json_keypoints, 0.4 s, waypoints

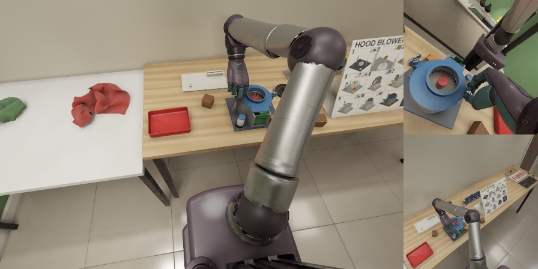R 500 -66 102, -6 0 -100, -100 -1 6, 3, tips 17 38 123, 22 53 123, 6 59 124, -10 41 58, -21 40 53. Base. Camera 11 144 646, 51 -7 -86, -13 -99 0
{"arm": {"points": [507.6, -65.9, 221.6, 511.7, -65.9, 101.2, 489.1, -66.2, 102.5], "thumb": [17.3, 38.1, 123.3], "index": [22.2, 52.6, 122.8], "middle": [5.9, 58.8, 124.3], "ring": [-9.7, 40.6, 58.5], "little": [-21.2, 39.7, 53.1]}, "base": [0.0, 0.0, 0.000]}

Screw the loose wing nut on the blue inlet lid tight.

{"arm": {"points": [499.8, -70.5, 221.8, 501.9, -72.3, 101.4, 489.7, -56.4, 102.6], "thumb": [16.3, 58.0, 114.3], "index": [22.4, 49.6, 121.8], "middle": [5.9, 47.8, 119.3], "ring": [-9.7, 42.2, 55.6], "little": [-21.4, 41.3, 51.5]}, "base": [-0.1, 0.1, 0.000]}
